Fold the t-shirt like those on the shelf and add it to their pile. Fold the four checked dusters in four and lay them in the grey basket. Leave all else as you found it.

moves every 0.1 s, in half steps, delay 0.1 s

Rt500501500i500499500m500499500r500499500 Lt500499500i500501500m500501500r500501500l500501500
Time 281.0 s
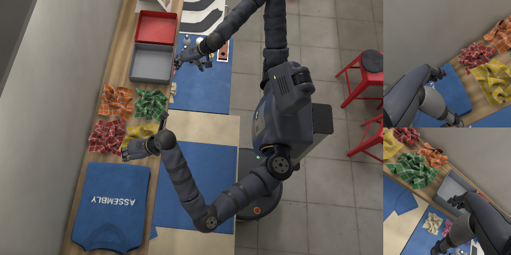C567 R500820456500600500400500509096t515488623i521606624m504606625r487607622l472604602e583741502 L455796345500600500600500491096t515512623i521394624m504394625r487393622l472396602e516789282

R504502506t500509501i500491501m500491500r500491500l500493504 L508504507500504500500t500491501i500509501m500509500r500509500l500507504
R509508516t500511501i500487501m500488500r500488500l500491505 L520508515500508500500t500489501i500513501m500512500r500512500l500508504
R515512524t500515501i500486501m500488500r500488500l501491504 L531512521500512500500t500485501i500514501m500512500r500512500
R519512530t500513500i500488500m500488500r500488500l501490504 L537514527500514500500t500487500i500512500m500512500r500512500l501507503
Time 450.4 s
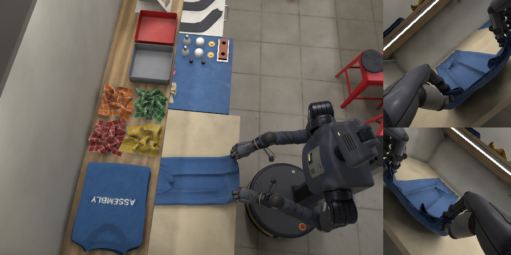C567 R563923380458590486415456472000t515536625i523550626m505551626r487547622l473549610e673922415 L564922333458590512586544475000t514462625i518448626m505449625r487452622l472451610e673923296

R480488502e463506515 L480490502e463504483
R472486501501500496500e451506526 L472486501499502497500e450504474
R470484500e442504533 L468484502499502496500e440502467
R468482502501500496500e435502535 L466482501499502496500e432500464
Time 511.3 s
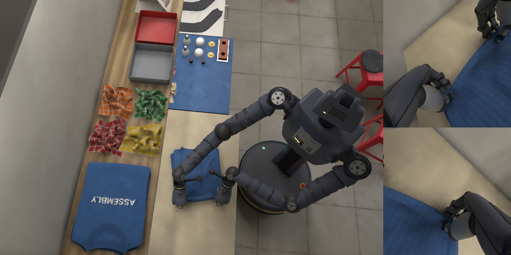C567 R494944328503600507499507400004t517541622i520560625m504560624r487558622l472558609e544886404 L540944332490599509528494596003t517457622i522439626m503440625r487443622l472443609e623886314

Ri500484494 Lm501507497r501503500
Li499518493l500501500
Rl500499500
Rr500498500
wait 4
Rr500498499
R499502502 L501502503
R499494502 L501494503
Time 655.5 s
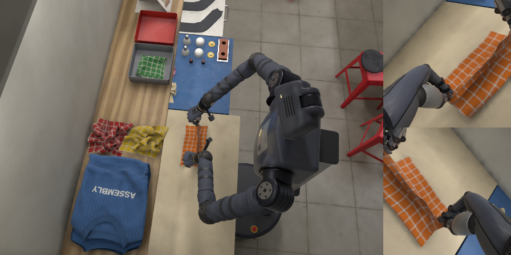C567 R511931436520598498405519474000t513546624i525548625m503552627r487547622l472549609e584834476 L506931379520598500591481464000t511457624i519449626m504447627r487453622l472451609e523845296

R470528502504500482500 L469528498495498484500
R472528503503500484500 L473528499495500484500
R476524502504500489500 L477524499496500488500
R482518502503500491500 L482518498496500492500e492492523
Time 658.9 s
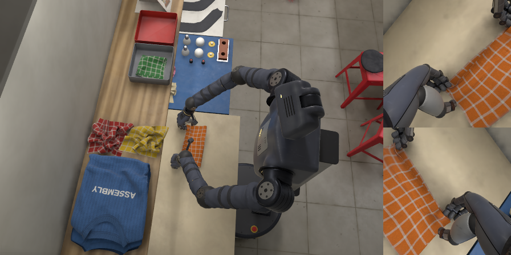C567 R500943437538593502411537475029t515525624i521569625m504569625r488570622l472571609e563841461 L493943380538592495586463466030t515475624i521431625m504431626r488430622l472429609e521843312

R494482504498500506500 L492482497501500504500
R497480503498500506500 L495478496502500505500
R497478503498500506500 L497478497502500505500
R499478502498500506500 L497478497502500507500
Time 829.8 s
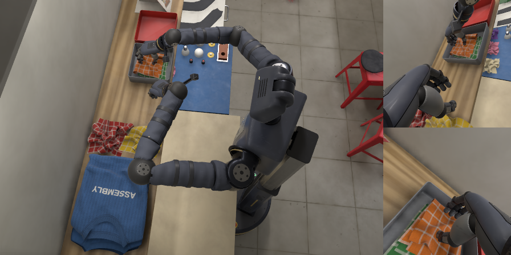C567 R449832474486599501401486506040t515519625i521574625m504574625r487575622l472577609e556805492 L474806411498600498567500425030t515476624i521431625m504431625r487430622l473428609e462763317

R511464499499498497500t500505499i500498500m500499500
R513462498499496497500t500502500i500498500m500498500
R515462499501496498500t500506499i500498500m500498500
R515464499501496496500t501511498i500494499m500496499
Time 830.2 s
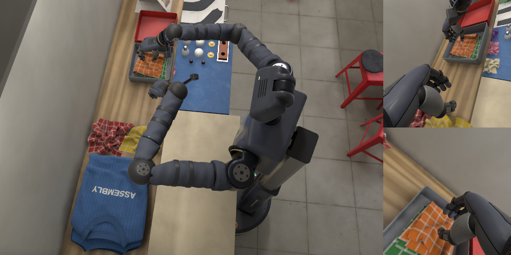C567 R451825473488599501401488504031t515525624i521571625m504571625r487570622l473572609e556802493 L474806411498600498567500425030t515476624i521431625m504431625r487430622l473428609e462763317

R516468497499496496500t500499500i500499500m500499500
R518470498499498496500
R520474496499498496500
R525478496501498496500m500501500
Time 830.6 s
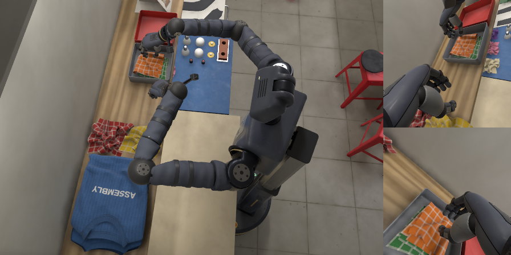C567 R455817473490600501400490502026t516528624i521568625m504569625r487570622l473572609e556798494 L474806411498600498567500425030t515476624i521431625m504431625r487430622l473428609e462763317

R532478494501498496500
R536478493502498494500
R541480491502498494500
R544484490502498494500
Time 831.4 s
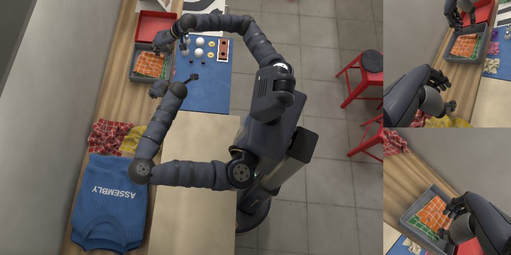C567 R472809469497600503400497499030t515524624i521569625m504569625r487570622l473572609e564794498 L474806411498600498567500425030t515476624i521431625m504431625r487430622l473428609e462763317

R518494496
R507498498501500498500
hold
hold
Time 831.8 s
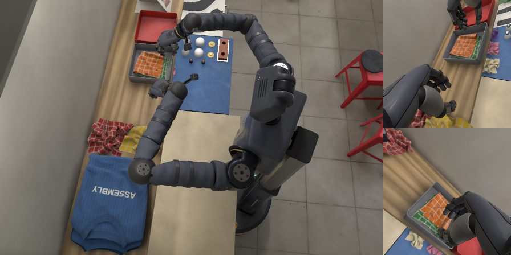C567 R476808468499600504400499498030t515524624i521569625m504569625r487570622l473572609e566793499 L474806411498600498567500425030t515476624i521431625m504431625r487430622l473428609e462763317

hold
hold
B499500501
B494500510
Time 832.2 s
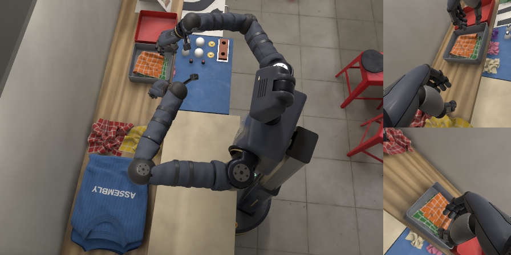C567 R476808468500600504400500498030t515524624i521569625m504569625r487570622l473572609e566793499 L474806411498600498567500425030t515476624i521431625m504431625r487430622l473428609e462763317

B485500527
R502498494 B475499545
R506494487 L506496487 B468498557
R508492484502498501500 B465498560
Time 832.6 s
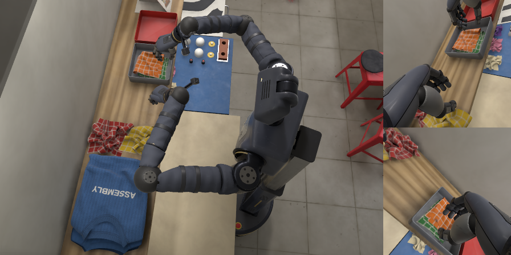C567 R472809459500600503400500491030t515524624i521569625m504569625r487570622l473572609e561793495 L475807402498600497572499431030t515476624i521431625m504431625r487430622l473428609e471763306

B467498555
B473499544
B483499528
R492508516 B494500511
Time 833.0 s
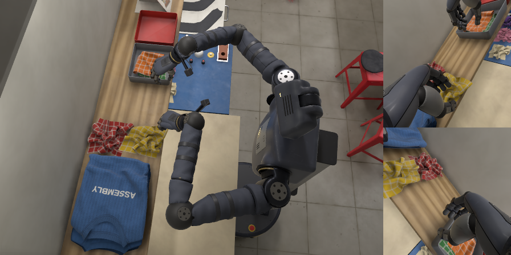C567 R473807431498600504404500473030t515524624i521569625m504569625r487570622l473572609e552793484 L486805374498600498583501444030t515476624i521431625m504431625r487430622l473428609e496763283

R491506514 L490504511
R492504506
hold
hold
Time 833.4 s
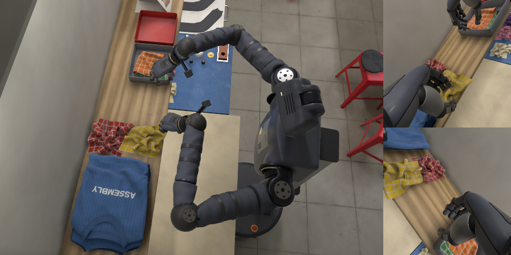C567 R472808431499600504404500471030t515524624i521569625m504569625r487570622l473572609e552793483 L485806375499600497584500445030t515476624i521431625m504431625r487430622l473428609e498763281

hold
hold
hold
hold
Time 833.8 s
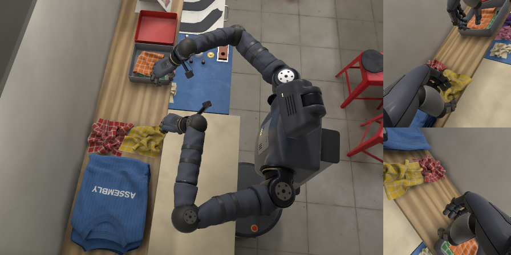C567 R473807430498600504404500471030t515524624i521569625m504569625r487570622l473572609e551793483 L486806373498600497584500445030t515476624i521431625m504431625r487430622l473428609e499763281

L497502501
R503500497t500495500i500505500m500505500r500505500l500505500 L501500498
R510504489499502504500 L503498497
R515508482497502509500
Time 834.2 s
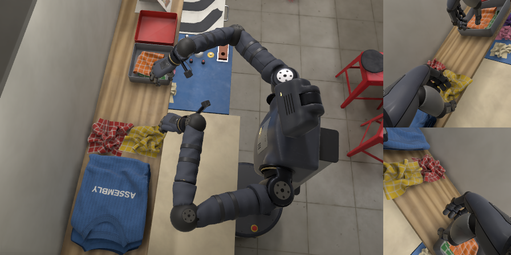C567 R472808430499600504404500471031t515524624i521570625m504570625r487571622l473572609e551793483 L485806374498600497584500445030t515476624i521431625m504431625r487430622l473428609e498763281

R518512479496502511500i500502500
R520516477496502511500
R524518474495504513500
R526520469495504515500
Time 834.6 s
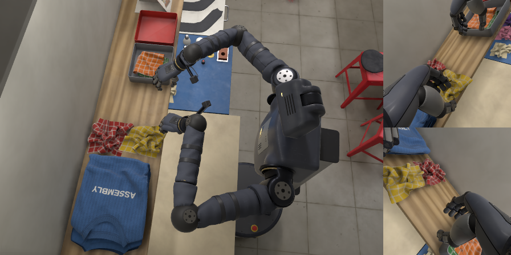C567 R476810425491600502404492473040t515520624i521574625m504574625r487575622l473576609e555796484 L486806374498600497584500445030t515476624i521431625m504431625r487430622l473428609e499763281

R524520466497504516500
R524520466497504516500
R522522467495502515500
R517524468495502515500
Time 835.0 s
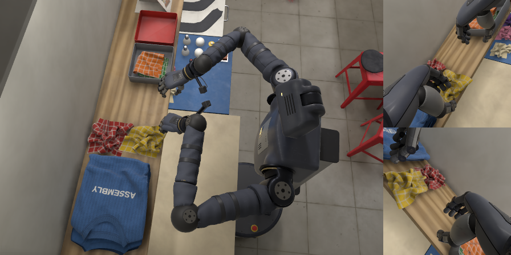C567 R480815418479598499405479477040t515520624i521574625m504574625r487575622l473576609e559800486 L486806374498600497584500445030t515476624i521431625m504431625r487430622l473428609e499763281

R510524470496504518500
R506524470496504518500
R504524470496504518500
R502526469496504518500
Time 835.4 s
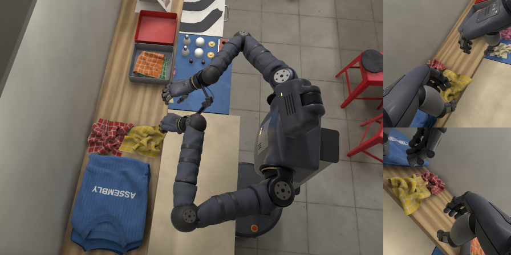C567 R483820411466594497408466480040t515520624i521574625m504574625r487575622l473577609e561807485 L486806374498600497584500445030t515476624i521431625m504431625r487430622l473428609e499763281

R500530468496502518500
R499532466495502520500
R499534466495504520500
R501532466495504520500
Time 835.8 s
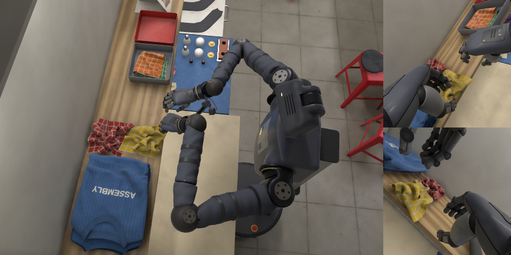C567 R482826404453588495413453483040t515520624i521574625m504574625r487575622l473577609e562816481 L486806374498600497584500445030t515476624i521431625m504431625r487430622l473428609e499763281

R500532468497504522500e508546475
R500532470497504520500
R499530472498504518500
R500528477496502518500
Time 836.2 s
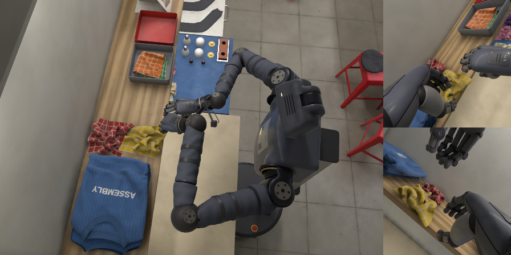C567 R482833397440580494421440487040t515520624i521574625m504574625r487575622l473577609e563827475 L486806374498600497584500445030t515476624i521431625m504431625r487430622l473428609e499763281

R500524481497502516500
R499522485498502512500
R498518489499500510500
R494516492499500508500
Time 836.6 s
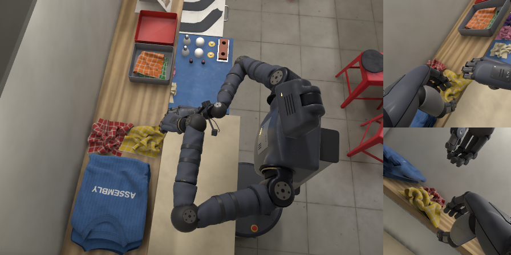C567 R481838392431572493428431490040t515520624i521574625m504574625r487575622l473577609e567835470 L486806374498600497584500445030t515476624i521431625m504431625r487430622l473428609e499763281

R492514493500500506500
R489512494500500506500
R489510496498500506500
R492508497499500504500
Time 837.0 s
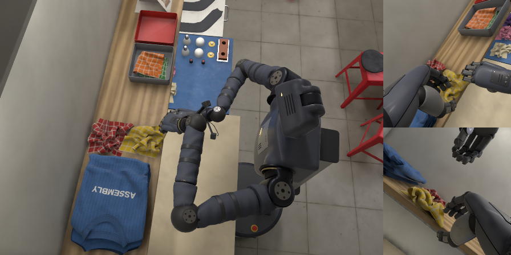C567 R479841391427568493432427490040t515520624i521574625m504574625r487575622l473577609e568838468 L486806374498600497584500445030t515476624i521431625m504431625r487430622l473428609e499763281

hold
R500500500
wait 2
R496502499
R495504496
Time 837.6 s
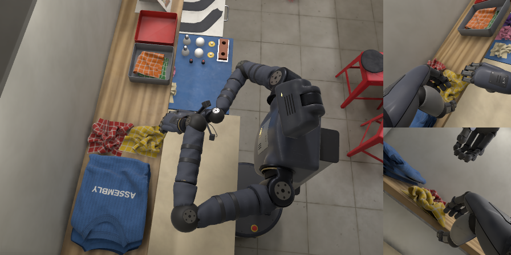C567 R478842391426567493434426490040t515520624i521574625m504574625r487575622l473577609e569839467 L486806374498600497584500445030t515476624i521431625m504431625r487430622l473428609e499763281

R493506496
R491506495
R491502495
R491500497
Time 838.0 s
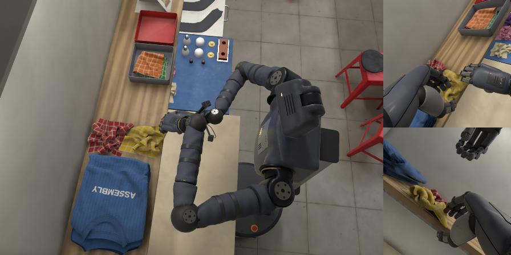C567 R476843390426567493434426490040t515520624i521574625m504574625r487575622l473577609e568839466 L486806374498600497584500445030t515476624i521431625m504431625r487430622l473428609e499763281

R491500497
R492500497
R496498499
hold
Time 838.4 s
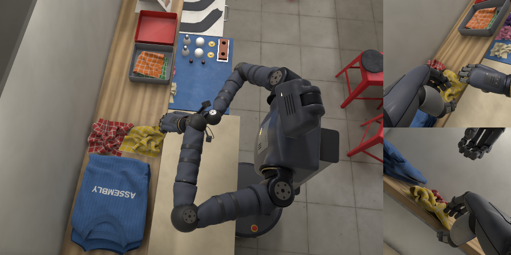C567 R474844389426567493434426490040t515520624i521574625m504574625r487575622l473577609e566840465 L486806374498600497584500445030t515476624i521431625m504431625r487430622l473428609e499763281

hold
Rt500502500i500497500m500497500r500497500l500498500
Rt500506500i500498500m500499500r500494500l500495500
Rt500502500i500498500m500498500r500498500l500498500
Rt500507499i500497500m500498500r500495500l500495500
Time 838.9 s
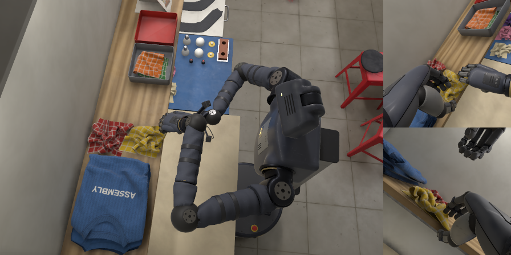C567 R474843389426567493434426490036t515521624i521572625m504573625r487572622l473575609e566840465 L486806374498600497584500445030t515476624i521431625m504431625r487430622l473428609e499763281

Rt500501500m500497500r500499500l500499500
Rt500504500i500498500m500499500r500496500l500496500
Rt500501500i500498500m500497500l500498500
Rt500502500m500499500r500496500l500496500
Rt500509498i500494499m500496499r500497500l500496500
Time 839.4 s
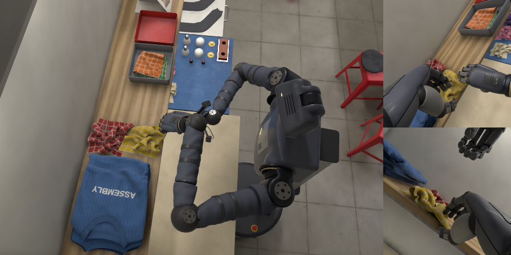C567 R474843389426567493434426490029t515526624i521569625m504570625r487568622l473570609e566840465 L486806374498600497584500445030t515476624i521431625m504431625r487430622l473428609e499763281

Rt500501500i500499500m500499500r500497500
Rt500509498i500496499m500497499
Rt501514496i500493498m500495499r500498500l500498500
Rt502518494i499490497
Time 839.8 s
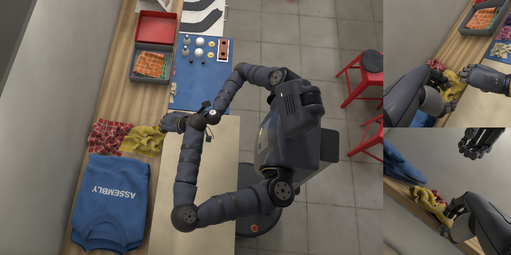C567 R474843389426567493434426490021t515531623i521566625m504568625r487564622l473566609e566840465 L486806374498600497584500445030t515476624i521431625m504431625r487430622l473428609e499763281

Rm500495499r500498500l500498500
Ri500495499m500496499r500497500l500497500
Rt500505499
Ri500495499m500498500r500498500l500498500
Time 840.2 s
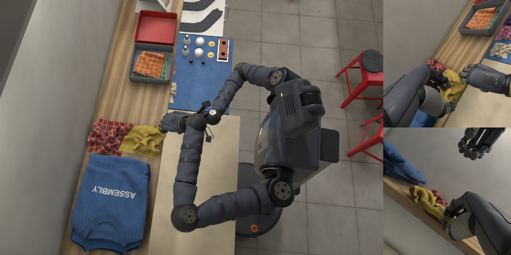C567 R474843389426567493434426490000t517545619i521559623m504561623r487561622l472563609e566840465 L486806374498600497584500445030t515476624i521431625m504431625r487430622l473428609e499763281

Rt500506498i500494499m500498500r500498500l500498500
Rt500507498m500497500r500498500l500498500
Ri500492498r500497500l500498500
Rt501508497m500496499l500498500
Ri499491498r500498500l500498500
Rt500509496i499491497r500498500l500498500
Rm500497499
Ri500491497m500496499l500499500
Rt501510496l500499500
Rr500499500
Ri499490497l500499500
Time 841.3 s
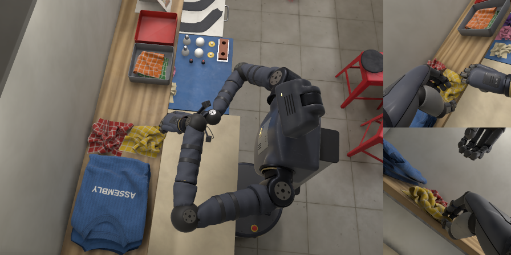C567 R474843389426567493434426490000t517545621i521558625m504557624r487555622l472557609e566840465 L486806374498600497584500445030t515476624i521431625m504431625r487430622l473428609e499763281

Rt500511496
Rm501496499
R501494503501500498500r500499500l500499500
R502488505501500496500t500512495i499489496
R504482508500500494500i499488496m500495498r500498500l500498500e489480513
R503478510501500492500
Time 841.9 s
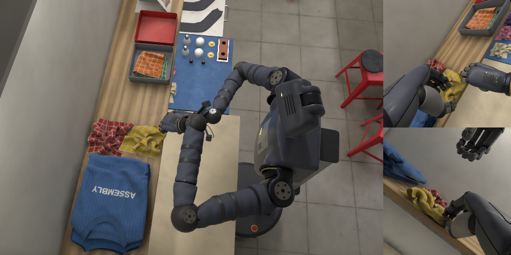C567 R475842390427569493432427490000t517545621i521559625m504557625r487554622l472556609e566839466 L486806374498600497584500445030t515476624i521431625m504431625r487430622l473428609e499763281

R502478511501500492500
R504480514501500490500
R505478516503500491500
R504476518503498491500
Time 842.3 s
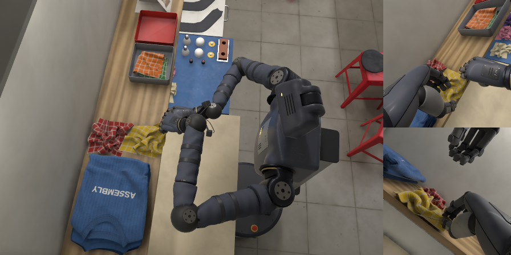C567 R476837392432573494427432490000t517545622i520559625m504557624r487553622l472555609e563834469 L486806374498600497584500445030t515476624i521431625m504431625r487430622l473428609e499763281

R505478523502498488500
R505476527502500488500t501513495
R505478534502500488500
R505480534501498485500
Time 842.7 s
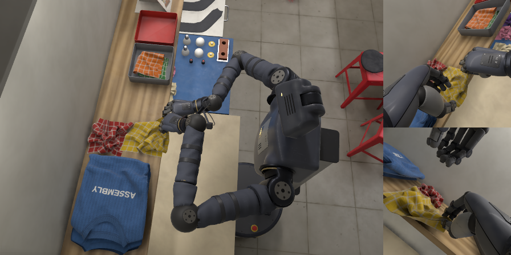C567 R477832398439579495422439488000t517545622i520559626m504557624r487553622l472555609e562828474 L486806374498600497584500445030t515476624i521431625m504431625r487430622l473428609e499763281

R504480533503498486500
R504484533503498486500t501513494i500487495r500499500
R501488534502498488500
R501490534502500488500e508462526
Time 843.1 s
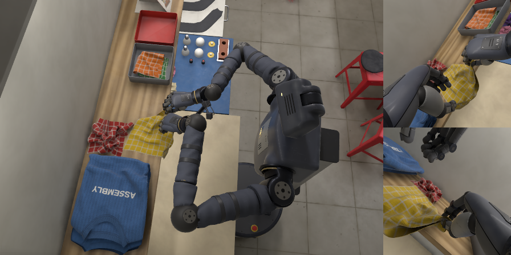C567 R478829405448585495416448486000t517545622i521559626m504557625r487552622l472555609e563819480 L486806374498600497584500445030t515476624i521431625m504431625r487430622l473428609e499763281

R501492534503500486500
R500492536503498486500
R500492536502498488500
R501494534502500488500
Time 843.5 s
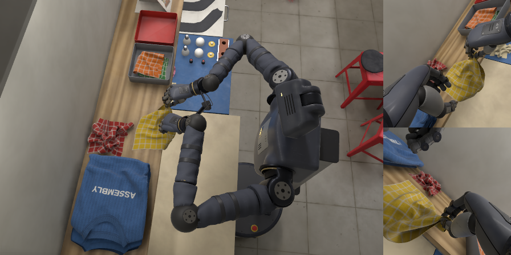C567 R479827413456590496411456484000t517545622i522559626m504557624r487552622l472555609e565812485 L486806374498600497584500445030t515476624i521431625m504431625r487430622l473428609e499763281

R499494527501500490500
R500496519503498492500
R499496508
hold
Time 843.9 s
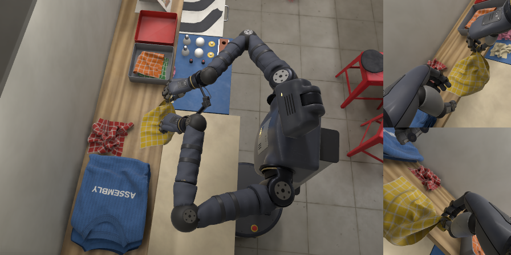C567 R479826419463593497409463483000t517545622i522559626m504557624r487552622l472555609e568807488 L486806374498600497584500445030t515476624i521431625m504431625r487430622l473428609e499763281

R500500500
hold
hold
hold
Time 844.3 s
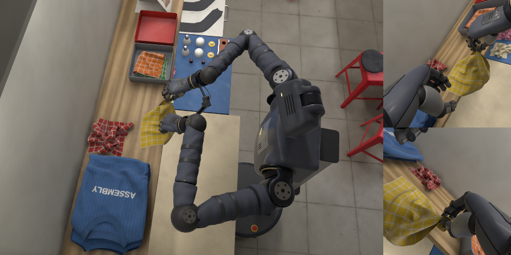C567 R479826419463593497409463483000t517545622i522559626m504557624r487552622l472555609e568807488 L486806374498600497584500445030t515476624i521431625m504431625r487430622l473428609e499763281

hold
hold
hold
hold
hold
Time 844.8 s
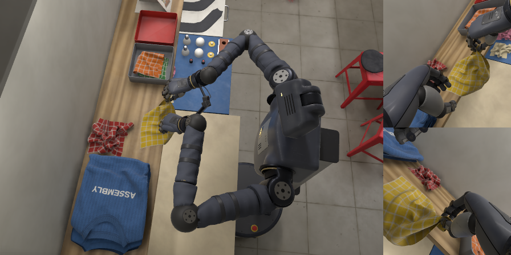C567 R479826419463593497409463483000t517545622i522559626m504557624r487552622l472555609e568807488 L486806374498600497584500445030t515476624i521431625m504431625r487430622l473428609e499763281

hold
R494498504499500497500 L492502499500504500500
R487498508 L482506498500510500500
R480496510501500496500 L473508497498512499500
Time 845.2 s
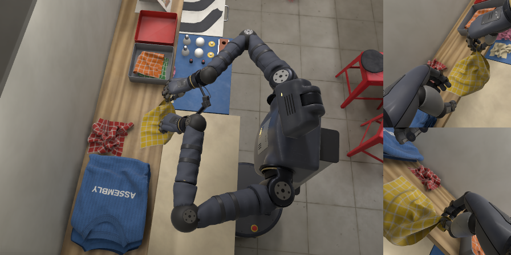C567 R478826419463593497409463483000t517545622i522559626m504557624r487552622l472555609e568806488 L485806374498600497583500444030t515476624i521431625m504431625r487430622l473428609e499763280

R477496511502500494500 L470508496498514499500
R477494513502500494500 L465510497498516499500
R474494514502500494500 L465512497497516501500
R474492514500500494500 L465512497497516501500
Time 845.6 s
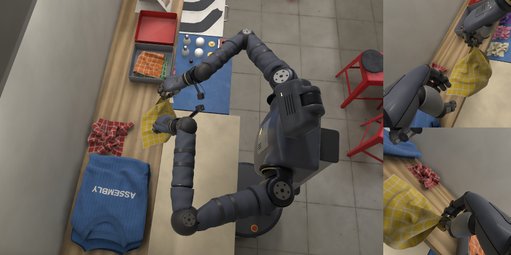C567 R474825422467594498407467483000t517545622i522559626m504557624r487552622l472555609e565805487 L478808373498600496577499436030t515476624i521431625m504431625r487430622l473428609e499766278

R473494516501502492500 L463512496498518499500
R471494516503502492500 L463512496498520499500
R470496513502500494500 L463514496497520501500
R470496513502500494500 L466516495497518501500
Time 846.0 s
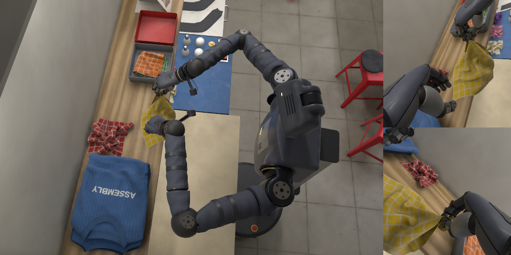C567 R468824425472596499405472483000t517545622i522559626m504557624r487552622l472555609e560804485 L470811372498600494567497426030t515476624i521431625m504431625r487430622l473428609e498770277

R471496511501500492500 L470516494497518501500e500510494
R473496510500500494500 L473520493497518501500e499512496
R474496508502500494500 L474524491497518501500e498516499
R473500505502500494500 L474528491498520499500e501516498
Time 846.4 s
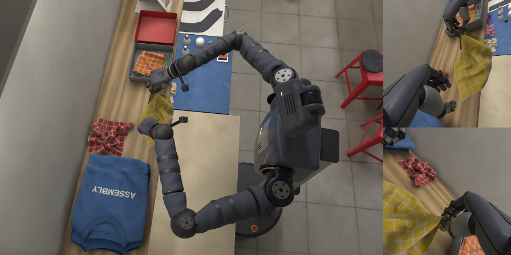C567 R462823428477597499404477483000t517546622i522559626m504556624r487552622l472555609e556802483 L463815371496600492556496417030t515476624i521431625m504431625r487430622l473428609e498773277

R472500503502500494500e475494487 L472532488497520501500e501520498
R472502503502500494500 L472534488497520501500e498526499
R471500505502500494500 L474536489497520501500e497524501
R472504503501500492500e486496491 L479540488497520501500e499524502
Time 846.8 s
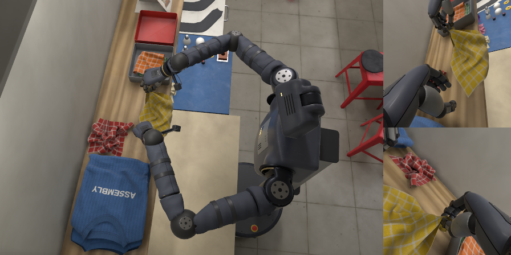C567 R455823429482598501403482482000t517546622i522559626m504556624r487552622l472555609e550800480 L457822369494599491542494410030t515476624i521431625m504431625r487430622l473428609e498777277

R471502505500500494500e471498480 L480536489497518501500
R471504505502500494500 L486534493499514502500
R472504503502500494500 L488528498499512502500
R473506504502500494500 L491526497500510500500
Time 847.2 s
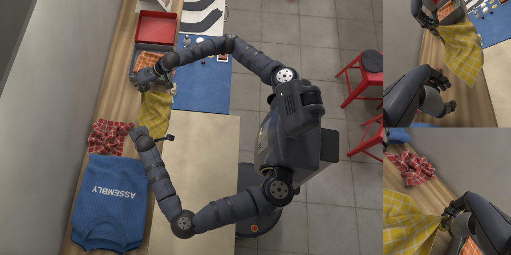C567 R449824430487599501402488482000t517546622i522559626m504556624r487552622l472555609e545800476 L453830367492599491530493405030t515476624i521431625m504431625r487430622l473428609e497782277

R476504502502500494500 L494524498500510500500
R478504501502500494500 L496522499500508500500
R480504502501500496500 L496520501500506500500
R484502503501500498500 L496516501500504500500
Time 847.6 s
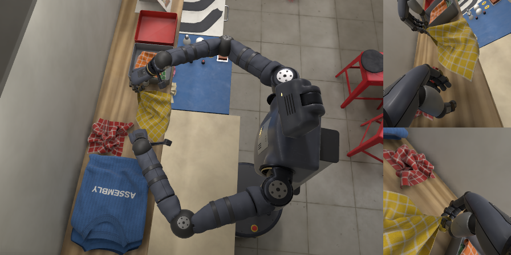C567 R444826431492600502402493482000t517546622i522559626m504556624r487552622l472555609e540799472 L451835366492599491523493403030t515476624i521431625m504431625r487430622l473428609e497786278

R489502502501502498500 L498512499500504500500
L500506500
R499500502
hold
